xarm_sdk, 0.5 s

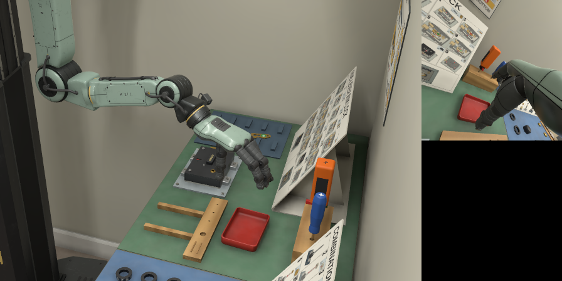R 578 -155 143, 30 -15 -94, 86 -40 33, 115, tips 19 -13 148, 27 125 149, 5 126 150, -16 126 145. Base. Camera 631 -1249 899, -10 85 -52, 99 14 4
arm.set_servo_cartesian([577.9, -154.6, 143.3, 160.7, 0.6, 64.8])
arm.set_gripper_position(850)
arm.move_thumb(19.4, -13.0, 147.5)
arm.move_index(27.3, 125.2, 149.1)
arm.move_middle(5.2, 125.8, 149.8)
arm.move_ring(-16.2, 126.2, 145.4)
base.move(0.0, 0.0, 0.0)

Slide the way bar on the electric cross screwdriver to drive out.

arm.set_servo_cartesian([646.2, -153.4, 83.2, 154.4, 0.1, 61.4])
arm.move_thumb(19.3, -12.8, 147.6)
arm.move_index(27.3, 125.1, 149.1)
arm.move_middle(5.1, 125.7, 149.9)
arm.move_ring(-16.3, 126.1, 145.5)
